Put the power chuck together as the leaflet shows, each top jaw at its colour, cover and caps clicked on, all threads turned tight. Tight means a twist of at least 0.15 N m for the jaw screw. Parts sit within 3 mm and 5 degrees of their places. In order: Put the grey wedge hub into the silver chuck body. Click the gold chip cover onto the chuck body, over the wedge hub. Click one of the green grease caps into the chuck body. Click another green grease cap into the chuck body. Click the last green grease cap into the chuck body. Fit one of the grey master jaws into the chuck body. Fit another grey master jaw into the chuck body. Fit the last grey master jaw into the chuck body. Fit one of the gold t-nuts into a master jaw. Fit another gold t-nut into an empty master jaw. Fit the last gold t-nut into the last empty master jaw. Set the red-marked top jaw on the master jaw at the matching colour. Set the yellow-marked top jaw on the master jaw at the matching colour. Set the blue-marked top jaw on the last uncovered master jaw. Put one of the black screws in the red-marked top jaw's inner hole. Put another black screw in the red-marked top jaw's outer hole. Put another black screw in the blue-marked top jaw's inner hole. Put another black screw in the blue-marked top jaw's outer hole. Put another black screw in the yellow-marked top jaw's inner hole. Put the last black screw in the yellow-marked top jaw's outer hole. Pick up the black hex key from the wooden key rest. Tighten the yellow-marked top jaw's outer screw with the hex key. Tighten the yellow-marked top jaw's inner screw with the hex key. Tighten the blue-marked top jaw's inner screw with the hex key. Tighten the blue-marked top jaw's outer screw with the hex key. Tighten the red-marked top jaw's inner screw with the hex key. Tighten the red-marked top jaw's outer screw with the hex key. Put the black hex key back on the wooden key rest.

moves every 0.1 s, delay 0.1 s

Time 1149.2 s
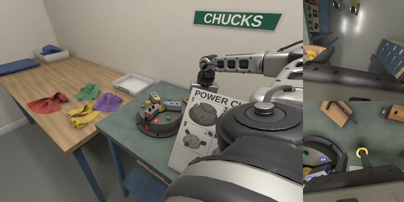C535 R558605384500600500598500479037e589528323 L410516238500600500440500420110e418480169 E447536

hold
hold
R509501501500494500500
R520502501500488500500
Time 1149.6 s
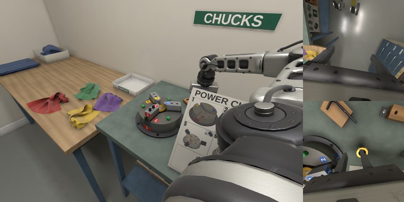C535 R558605384500600500598500479037e589528323 L410516238500600500440500420110e418480169 E447536

R535503502500480500500
R545504503500473500500
R553505503500468500500
R557505502500465500500
